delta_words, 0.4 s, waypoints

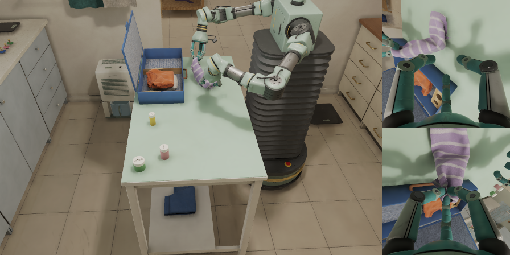R 29 868 1589, -17 88 -44, -25 -47 -85, 5, tips 0 -11 146, 10 5 146, -8 4 147. L 95 893 1395, -7 78 62, 78 44 -46, 49, tips 0 32 147, 28 -17 147, -28 -16 147. Base. Camera 1855, 0 66 75, 100 1 0

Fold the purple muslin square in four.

R left 3 down 6 away 27 tipnear 1 cw 3 tipright 2 close 5t500507497i490495494m511494494 L right 15 up 4 away 18 tipnear 8 cw 16 tipleft 8 open 1t500500500i500500500m500500500 B500500500
